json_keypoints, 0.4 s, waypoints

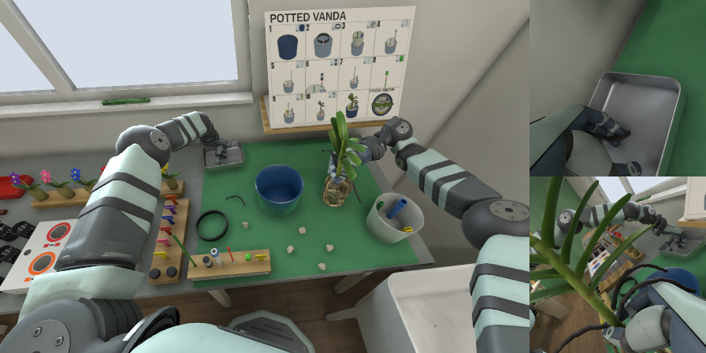R 469 -66 1046, -96 20 -19, 25 92 -31, 0, tips 10 34 104, 15 39 104, 5 38 53, -9 37 47. L 649 336 824, -27 -3 -96, -96 -7 27, 31, tips 11 -19 104, 18 -63 105, 3 -61 106, -10 -55 89. Base. Head 15 51. Camera 128 19 1446, 60 16 -78, 25 -97 0
{"right": {"points": [584.1, -90.4, 1068.9, 466.3, -75.4, 1049.0, 471.3, -57.1, 1042.8], "thumb": [10.2, 33.8, 104.1], "index": [14.9, 38.6, 103.7], "middle": [5.3, 37.8, 52.8], "ring": [-8.5, 36.5, 47.0]}, "left": {"points": [681.4, 339.4, 939.5, 625.1, 333.6, 830.7, 673.8, 337.4, 817.1], "thumb": [11.2, -18.7, 104.4], "index": [18.4, -62.9, 105.2], "middle": [2.7, -61.1, 105.9], "ring": [-10.3, -55.2, 88.8]}, "base": [0.0, 0.0, 0.000], "head": [0.255, 0.895]}

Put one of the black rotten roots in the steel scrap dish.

{"right": {"points": [584.6, -90.1, 1068.6, 466.8, -75.1, 1048.8, 471.9, -56.8, 1042.6], "thumb": [19.6, 53.3, 95.8], "index": [18.7, 20.6, 93.5], "middle": [5.4, 37.8, 52.9], "ring": [-8.5, 36.5, 47.1]}, "left": {"points": [682.5, 340.1, 936.0, 624.2, 334.2, 828.0, 674.0, 338.1, 813.5], "thumb": [11.2, -17.7, 104.4], "index": [17.4, -64.1, 105.3], "middle": [2.7, -62.1, 105.9], "ring": [-10.3, -56.2, 88.8]}, "base": [-0.1, 0.0, 0.000]}
